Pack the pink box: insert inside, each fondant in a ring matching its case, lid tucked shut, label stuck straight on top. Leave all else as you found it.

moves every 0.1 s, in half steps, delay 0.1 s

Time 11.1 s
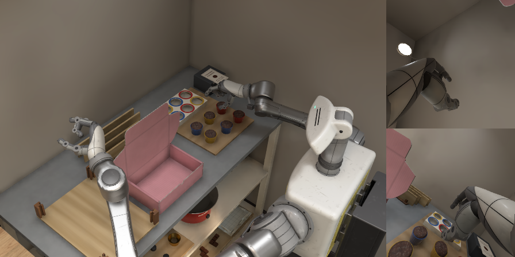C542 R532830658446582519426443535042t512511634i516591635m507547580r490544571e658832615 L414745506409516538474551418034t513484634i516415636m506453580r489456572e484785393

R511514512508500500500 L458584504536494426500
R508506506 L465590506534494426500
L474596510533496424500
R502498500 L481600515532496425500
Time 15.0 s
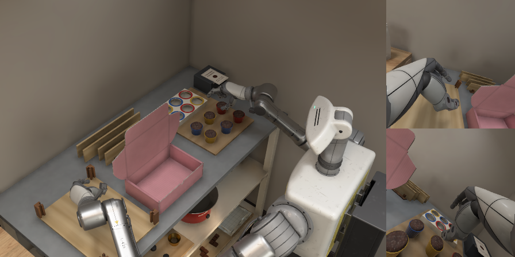C542 R534833660446581523426441532042t512511634i516591635m507547580r490544571e645850601 L425823528532556576592500461034t513484634i516415636m506453580r489456572e486818411

R485506514496504493500t500502500i500497500
R466516529492506485500t501506500i500493500
R443526546486510477500t502509500i500490500
R431534557483514471500t502510500i500490500
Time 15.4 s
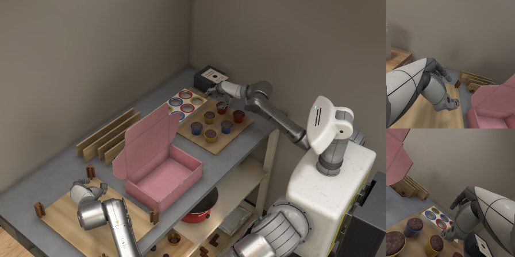C542 R527837665454587520422450538034t513516634i516585635m507547580r490544571e636847606 L425823528532556576592500461034t513484634i516415636m506453580r489456572e486818411

R423536564482516469500t501508500i500495500
R419538564482516467500t499496500i500500501
R419538566482516467500t500505499i501490498m500500499r500500499
R421536566482516467500t500498500i500499500m500499500r499500500
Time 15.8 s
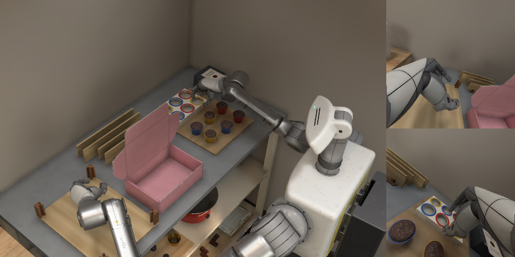C542 R512846678477597511418475551028t513519634i517579636m507547580r490544571e612835615 L425823528532556576592500461034t513484634i516415636m506453580r489456572e486818411

R424536563484516469500t501503501i500499500m500500501
R431532555485514473500t500507499i500494499m500500499
R450524541491512480500t501521496i502479495m500500497r500500497
R468512528495508487500t500501500i499501500m500501500r501500500
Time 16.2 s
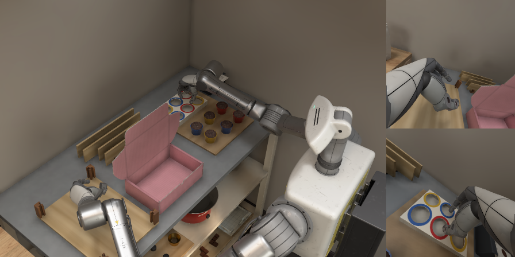C542 R498853689497600501420497560013t515529633i517569634m507547579r489544571e586815618 L425823528532556576592500461034t513484634i516415636m506453580r489456572e486818410

R487506513498504492500m500500501
Rt498489502m500500502
R504500499r500500501
hold
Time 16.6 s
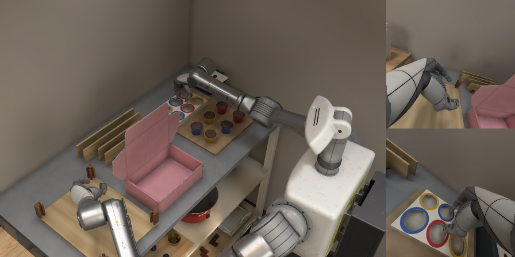C542 R496854691500600500421501562022t514524634i516577635m507547580r490544571e581810617 L425823527532556576592500461034t513484634i516415636m506453580r489456572e486818410

hold
R500516500
R498532500
R498546500
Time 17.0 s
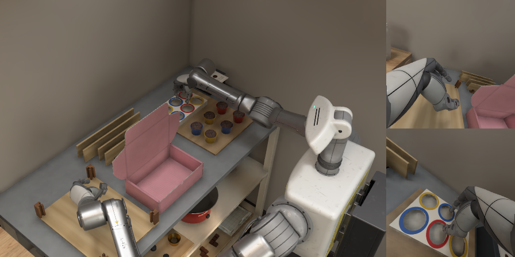C542 R496857692500600500421501562023t514523634i516578635m507547580r489544571e579810616 L425823527532556576592500461034t513484634i516415636m506453580r489456572e486818410

R502548500
R504540499
R505528497
R505514497
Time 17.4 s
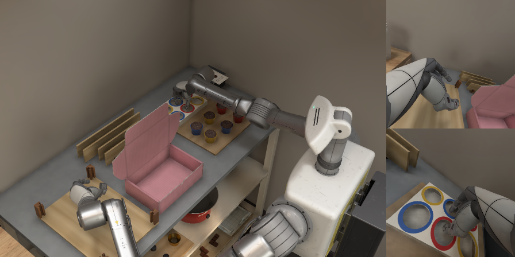C542 R495866692500600500421500562023t514523634i516578635m507547580r489544571e577809614 L425823528533556576592500461034t513484634i516415636m506453580r489456572e486818410

hold
hold
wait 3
R505496495
hold
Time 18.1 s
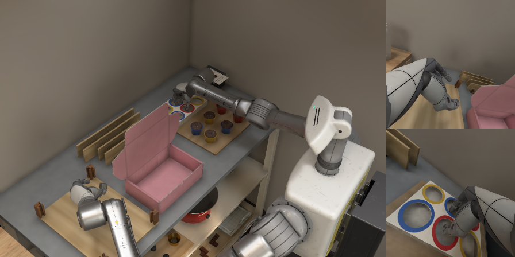C542 R496867692500600500421500562023t514523634i516578635m507547580r489544571e577810614 L425823528533556576592500461034t513484634i516415636m506453580r489456572e486818410

hold
hold
Rt500503500i500497500
Rt501505500i500496500
Ri500496500
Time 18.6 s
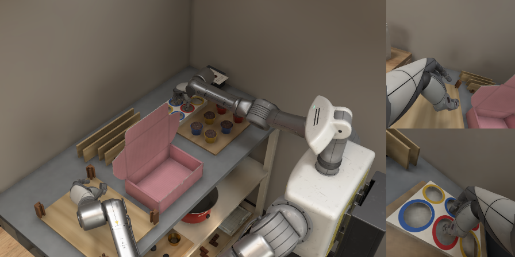C542 R496867692500600500421500562018t515527634i516575635m507547580r489544571e577810614 L425823528533556576592500461034t513484634i516415636m506453580r489456572e486818410

Rt501504500i500496500
Rt501503500i500496500
Rt500503500i500496500
Rt500503500i500495500
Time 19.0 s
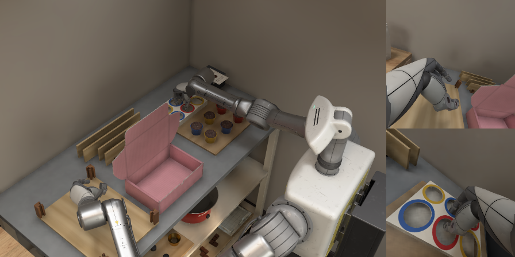C542 R496867692500600500421500562013t515530634i516571635m507547580r489544571e577810614 L425823528533556576592500461034t513484634i516415636m506453580r489456572e486818410

Rt500503500i500495500
Rt500503500i500495500
Rt500503500i500495500
Rt501503500i501495500
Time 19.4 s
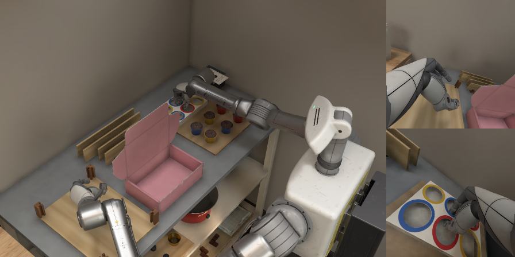C542 R496867692500600500421500562007t516533634i517566636m507547580r489544571e577810614 L425823528533556576592500461034t513484634i516415636m506453580r489456572e486818410

Rt501503500i501495500
Rt501503500i501495500
Rt500503500i500495500
Rt500503500i500495500
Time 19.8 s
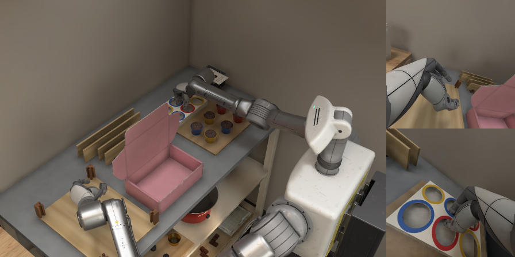C542 R496867692500600500421500562001t516536634i518561636m507547580r489544571e577810614 L425823528533556576592500461034t513484634i516415636m506453580r489456572e486818410

Rt500502500i500497499
Rt500503499i501496498m500500497r500500498
Rt500504499r500500497
R505486497t501507499i501494499m500500496r500500497
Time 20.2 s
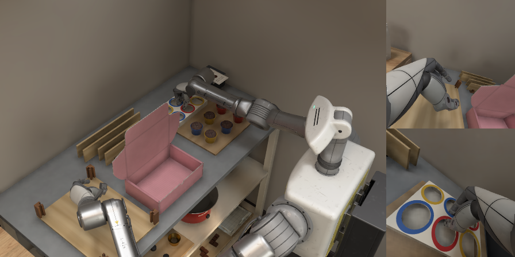C542 R496867692500600500421500562000t516537634i518558635m507547578r489544570e577810614 L425823528533556576592500461034t513484634i516415636m506453580r489456572e486818410

R505466497m500500497r500500497
R505444495m500500497r500500497
R506426492t500506498i501494498m500500497r500501497
R514422480
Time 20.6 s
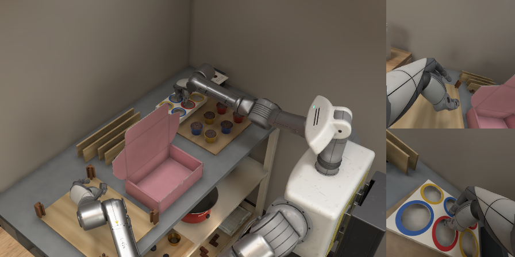C542 R496857692500600500421500562000t516537635i518558636m507547574r489544566e580811616 L425823528533556576592500461034t513484634i516415636m506453580r489456572e486818410

R526426463t501507498i501493498m500501498r500501498
R542446443t501508498i501493498
R552468426t500508497i501492497m500501498r500501498
R557486421t500509498m500500498r500501498
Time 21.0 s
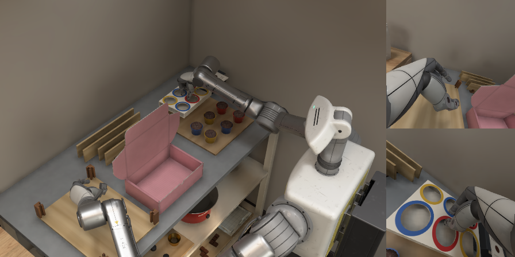C542 R504845679500600501422499562000t516538634i518557636m507548572r489545563e592821617 L425823528533556576592500461034t513484634i516415636m506453580r489456572e486818410

R552494426t500508497m500500497
R542496441t500508498r500501498
R529498456t500508498i501494498
R516498474
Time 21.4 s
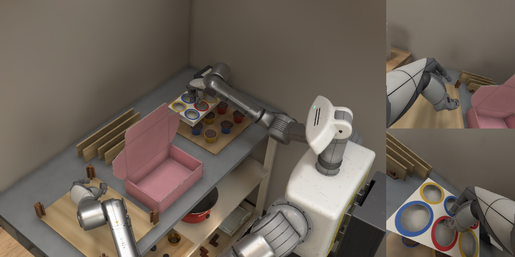C542 R512844669500600501421499562000t516538634i518556635m507548569r489546561e601831614 L425823528533556576592500461034t513484634i516415636m506453580r489456572e486818410

R507500488t501509497
Rt500506498i500497499
Rt500505499i500498500m500500502r500499502
Rt500505499i500498499m500500503r500499503
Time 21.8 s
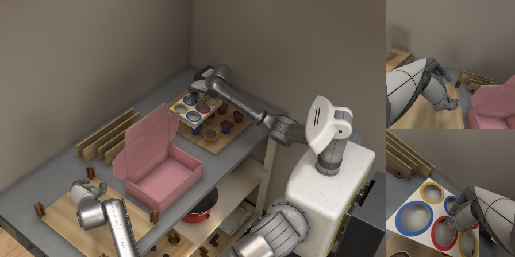C542 R512845668500600500421500562000t516538634i518558636m507548569r489546561e602831614 L425823528533556576592500461034t513484634i516415636m506453580r489456572e486818411

R504498499t500505499i501496499r500499503
R502498500t500505499m500500502
R494498499500498500500 L503498493500498500500 B499502497
R481498496500496500500 L501498485500496500500 B498504492
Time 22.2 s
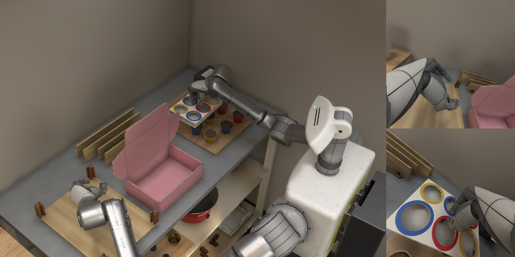C542 R512845668500600500421500562000t516538634i518558636m507548573r489545564e602831614 L425823528532556576592500461034t513484634i516415636m506453580r489456572e486818410

R471496492500494500500 L497498478500494500500 B497507487
R465496492500494502500 L497498472500494500500 B497509484
R461498493500494502500 L497498472500494500500 B496510482
R464498494500494502500 L496498474500494500500 B497509483
